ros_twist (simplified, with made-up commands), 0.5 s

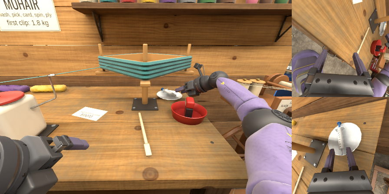R 400 -579 58, 85 -9 -51, -30 -89 -34, 30. L 353 -72 74, 38 -56 -74, -15 -82 54, 68. Head -46 24. Camera 144 -69 271, 63 -65 -41, -72 -70 0

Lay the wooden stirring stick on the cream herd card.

right_twist: {linear: {x: -0.028, y: 0.019, z: 0.028}, angular: {x: -0.07, y: -0.06, z: 0.13}}
right_gripper: {position: 0.034}
left_twist: {linear: {x: 0.001, y: 0.000, z: 0.000}, angular: {x: 0.00, y: 0.00, z: 0.00}}
left_gripper: {position: 0.068}
head: {pan: 0.00, tilt: 0.00}
